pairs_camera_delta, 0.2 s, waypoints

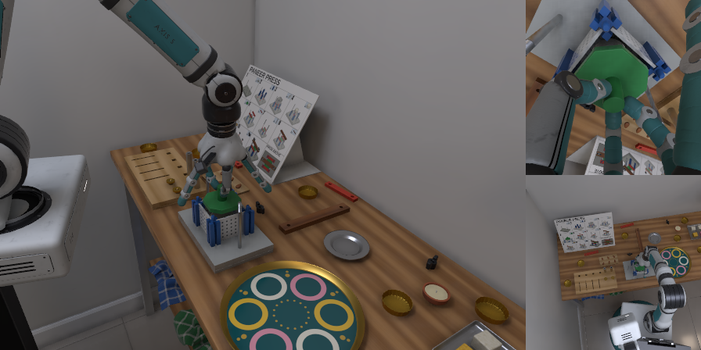R -94 29 874, -6 80 59, -29 -58 76, 17, tips 0 -17 146, 95 -31 143, 10 13 146, -9 13 146, -100 -32 140. Base. Camera 1416, 3 -87 -49

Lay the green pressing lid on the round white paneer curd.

position x=+0 y=+4 z=+2 rotation rx=+0.0 ry=+0.0 rz=-0.2 grip=-14 thumb thumb_x=+0 thumb_y=+11 thumb_z=-6 index index_x=+0 index_y=+0 index_z=+0 middle middle_x=-6 middle_y=-8 middle_z=-5 ring ring_x=+6 ring_y=-8 ring_z=-5 little little_x=+0 little_y=+0 little_z=+0 | base forward=+0 left=-1 turn_left=+0.0
